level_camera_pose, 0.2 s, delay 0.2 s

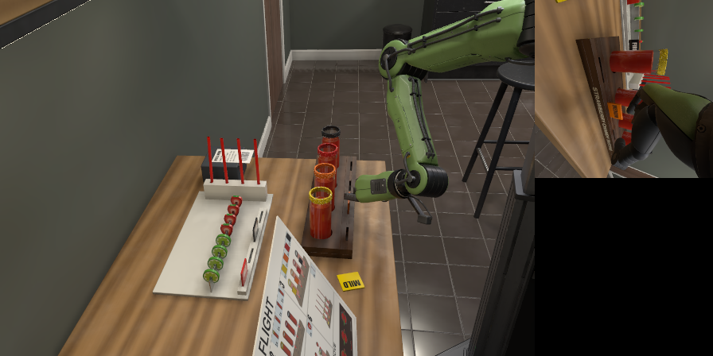R 214 716 995, 10 62 78, -99 6 8, 33, tips 16 14 109, 16 80 110, 6 44 74, -10 40 66. Base. Camera 1644, -3 55 84, 100 6 0
R553679499510562578401506508033t500500500i500500500m500500500r500500500 B500500500

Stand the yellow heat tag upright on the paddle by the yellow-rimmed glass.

Rr500500499 B500500633
